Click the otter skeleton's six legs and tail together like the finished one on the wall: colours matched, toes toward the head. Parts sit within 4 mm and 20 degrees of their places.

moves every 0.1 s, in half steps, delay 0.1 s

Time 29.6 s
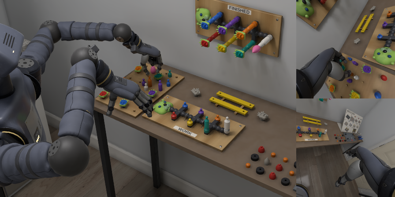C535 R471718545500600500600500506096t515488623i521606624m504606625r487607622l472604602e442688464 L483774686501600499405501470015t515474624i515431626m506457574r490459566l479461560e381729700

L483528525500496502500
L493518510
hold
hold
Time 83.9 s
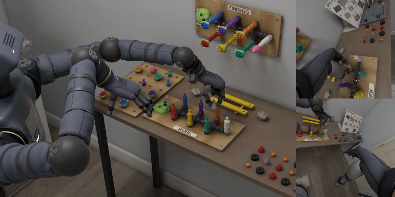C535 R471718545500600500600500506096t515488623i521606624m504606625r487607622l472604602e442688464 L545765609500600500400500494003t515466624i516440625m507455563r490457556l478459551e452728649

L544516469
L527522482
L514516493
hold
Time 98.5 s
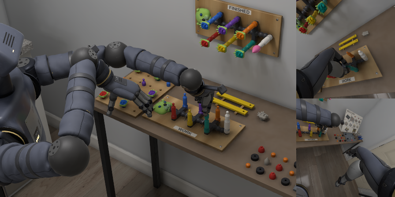C535 R471718545500600500600500506096t515488623i521606624m504606625r487607622l472604602e442688464 L535769606500600500455500410000t515463624i517445626m506457573r490460565l479461559e457721631

L498502500t502484494m500500497r500500497l501500497
L498514500500500502500m500500497r500500497
L500526500m500500497l500500498e502508496
L502536500498502504500m500500497r500500497l500500498e502510496
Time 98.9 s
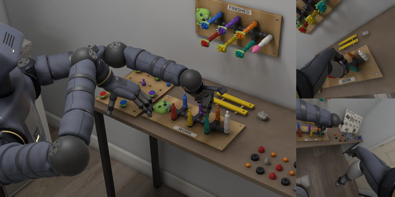C535 R471718545500600500600500506096t515488623i521606624m504606625r487607622l472604602e442688464 L534770607500600500456500410000t515462623i520446626m506457570r490460562l479461556e457721631

L500544500
L500544500t503489496i499514494m500500497r500499497l500499498
L500544500500500506500t502495499i498508497m500499498
Lt503496499i498507497m500499499r500498500
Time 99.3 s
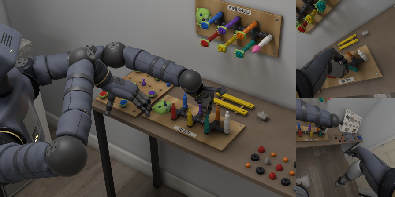C535 R470718544500600500600500506096t515488623i521606624m504606625r487607622l472604602e442688464 L535770607501600499455500411000t513462623i519446625m507457566r490460558l479460553e457721631

Lm500500502r500499501l500500501
L498540500
L498526500500500504500m500500503r500500502l500500502
L496510498500500502500t503495499i500504499m500500501
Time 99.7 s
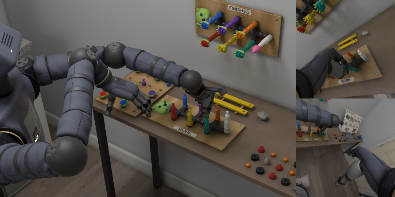C535 R470718544500600500600500506096t515488623i521606624m504606625r487607622l472604602e442688464 L535770607500600500455500411000t512464623i517447625m507456567r490458559l478460554e457721631

L496506498500500500500t501498500i500502500m500500499r500500499l501500500
L496506500t500501500i500499500l500500499
L496504500t500502500i500498500
Lt500503500i500497500
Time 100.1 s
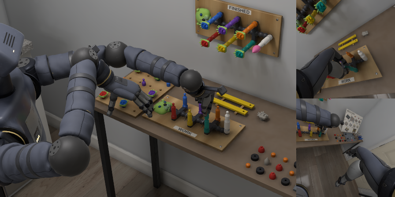C535 R471718545500600500600500506096t515488623i521606624m504606625r487607622l472604602e442688464 L535770607501600500455500411000t512465624i517446625m507456567r490458559l478460554e457720632

L498502500t500504500i500496500
L500498500t502510500i499486500m500500502r500500502l500500502
L500488500i498486500m500500505r500500504l500500503
L496476504t502505500i498490500
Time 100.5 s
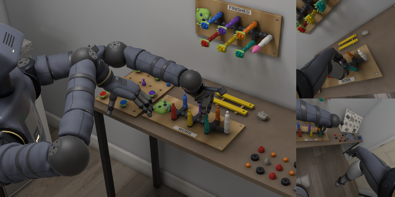C535 R471718545500600500600500506096t515488623i521606624m504606625r487607622l472604602e442688464 L534770606500600500455500411010t513472624i516438625m507456567r490459560l478460555e457720631

L481476521t502501501i499497501m500500505r500500503
L464480540m500500502r500500502l501500502
L447486561i500501500m500500502r500500502
L438492574m500500502r500500502e462486600
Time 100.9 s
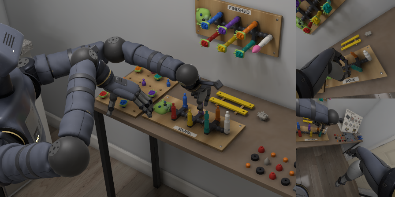C535 R471718545500600500600500506096t515488623i521606624m504606625r487607622l472604602e442688464 L529765612501600500455500411016t515475625i515431626m507457573r490459564l478460557e453717644

L430496578l500500501
L426498580r500501501l500501501
L426498582r500501501
L428500582
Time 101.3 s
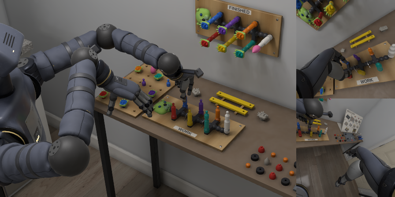C535 R471718545500600500600500506096t515488623i521606624m504606625r487607622l472604602e442688464 L516764627501600500455500411015t515475625i515432625m507457574r490459565l478460559e445716661

L428500582e430498580
L426500582e424496574
L426500582
L428500582
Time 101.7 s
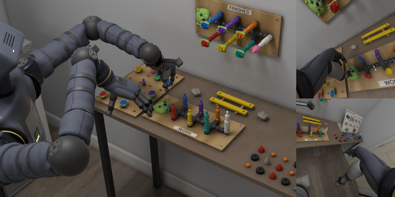C535 R471718545500600500600500506096t515488623i521606624m504606625r487607622l472604602e442688464 L497764648501600499455500411015t515475625i515432625m507457574r490460566l478461559e424717683

L428500582
L428500582
L428500582
L426502580
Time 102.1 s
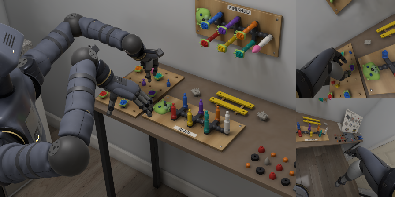C535 R471718545500600500600500506096t515488623i521606624m504606625r487607622l472604602e442688464 L481764666500600499455499411015t515475625i515432625m507457574r490460566l478461559e403721695

L426504580
L428508582
L430520580
L434530576
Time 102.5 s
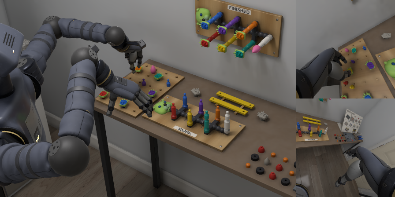C535 R471718545500600500600500506096t515488623i521606624m504606625r487607622l472604602e442688464 L465766684500600499455499411015t515475625i515432625m507457574r490460566l478461559e379726700

L445542561502502500500
L458550544
L475552525
L491544511
